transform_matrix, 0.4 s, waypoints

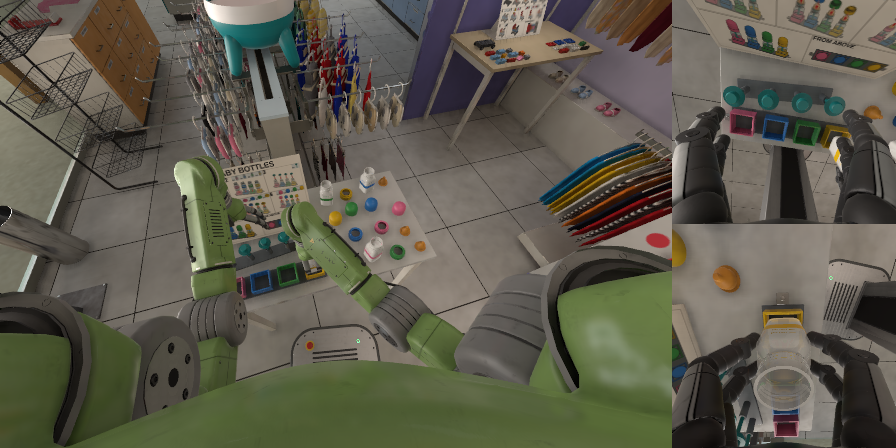R 385 57 122, 0 -1 -100, -98 -20 0, 49, tips 19 -32 146, 18 32 146, -18 32 146, -18 -32 146. L 458 265 216, 0 0 -100, 36 -93 0, 126, tips 18 74 147, 18 -74 147, -18 -74 147, -18 74 147. Base. Camera 99 -5 841, 50 -4 -87, -8 -100 0
right matrix: 0.201 -0.980 -0.001 0.385 -0.980 -0.201 -0.007 0.057 0.006 0.003 -1.000 0.122; gripper: 0.049; thumb: 0.019 -0.032 0.146; index: 0.018 0.032 0.146; middle: -0.018 0.032 0.146; ring: -0.018 -0.032 0.146
left matrix: 0.934 0.356 -0.002 0.458 0.356 -0.934 0.000 0.265 -0.002 -0.001 -1.000 0.216; gripper: 0.126; thumb: 0.018 0.074 0.147; index: 0.018 -0.074 0.147; middle: -0.018 -0.074 0.147; ring: -0.018 0.074 0.147
base: 0.000 0.000 0.000

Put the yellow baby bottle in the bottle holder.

right matrix: 0.201 -0.980 -0.001 0.385 -0.980 -0.201 -0.002 0.056 0.002 0.001 -1.000 0.111; gripper: 0.034; thumb: 0.018 -0.019 0.143; index: 0.018 0.012 0.141; middle: -0.018 0.012 0.141; ring: -0.018 -0.012 0.141
left matrix: 0.934 0.357 -0.002 0.459 0.357 -0.934 0.000 0.265 -0.002 -0.001 -1.000 0.215
